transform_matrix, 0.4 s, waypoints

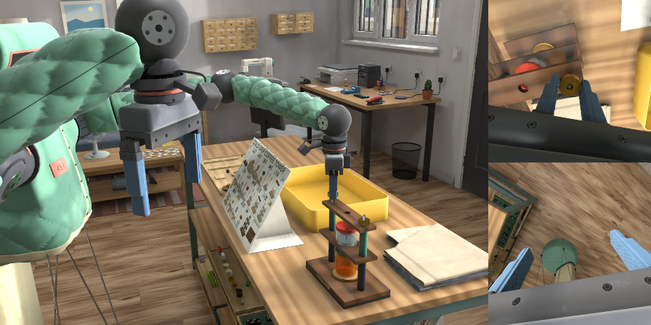R 587 -654 520, 0 0 -100, -43 -90 0, 110. L 914 -34 245, 0 0 -100, 13 99 0, 28. Base. Camera 707 -1216 742, -3 95 -32, 100 2 -5
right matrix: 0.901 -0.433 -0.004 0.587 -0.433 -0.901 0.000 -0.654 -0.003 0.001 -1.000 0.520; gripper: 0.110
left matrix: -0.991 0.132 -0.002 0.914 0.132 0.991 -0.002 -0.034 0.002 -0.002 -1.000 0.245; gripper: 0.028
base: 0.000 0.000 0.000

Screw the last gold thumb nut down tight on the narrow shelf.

right matrix: 0.901 -0.433 -0.004 0.587 -0.433 -0.901 0.000 -0.654 -0.003 0.002 -1.000 0.520
left matrix: -0.917 0.399 -0.005 0.913 0.399 0.917 0.000 -0.034 0.004 -0.001 -1.000 0.234; gripper: 0.001
